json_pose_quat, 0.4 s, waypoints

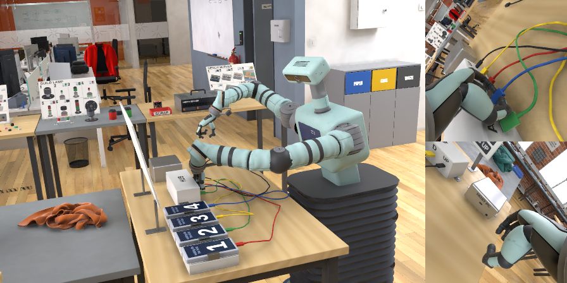R 498 -331 131, 0 0 -100, 100 0 0, 14, tips 14 21 90, 14 58 91, 6 36 62. L 634 37 35, 1 8 -100, 1 100 8, 7, tips 21 -26 89, 15 -54 91, 5 -38 53. Base. Camera 1010 1603 696, -26 -92 -28, -96 28 -5
{"right": {"position": [0.498, -0.331, 0.131], "rotation": [0.003, -0.709, -0.706, 0.000], "gripper": 0.014, "thumb": [0.014, 0.021, 0.090], "index": [0.014, 0.058, 0.091], "middle": [0.006, 0.036, 0.062]}, "left": {"position": [0.634, 0.037, 0.035], "rotation": [0.003, 0.004, 0.999, 0.039], "gripper": 0.007, "thumb": [0.021, -0.026, 0.089], "index": [0.015, -0.054, 0.091], "middle": [0.005, -0.038, 0.053]}, "base": [0.000, 0.000, 0.000]}

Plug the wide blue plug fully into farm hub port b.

{"right": {"thumb": [0.014, 0.020, 0.090]}, "left": {"position": [0.632, 0.036, 0.037], "rotation": [0.001, 0.003, 1.000, 0.029], "gripper": 0.008, "thumb": [0.021, -0.027, 0.089], "index": [0.014, -0.058, 0.092]}, "base": [0.000, -0.001, 0.000]}
